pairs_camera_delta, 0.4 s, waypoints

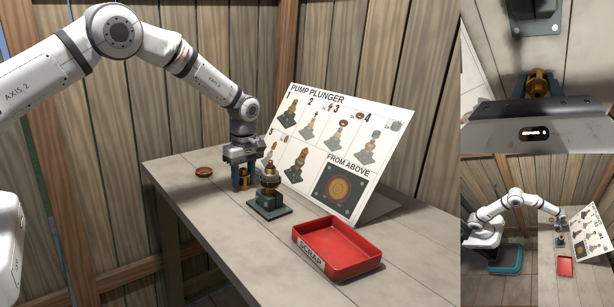R 38 84 933, 1 92 39, -84 22 -49, 41. Camera 463, -1 -92 -39

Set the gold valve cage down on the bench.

position x=+0 y=+1 z=+0 rotation rx=+0.2 ry=-0.4 rz=-0.3 grip=+15
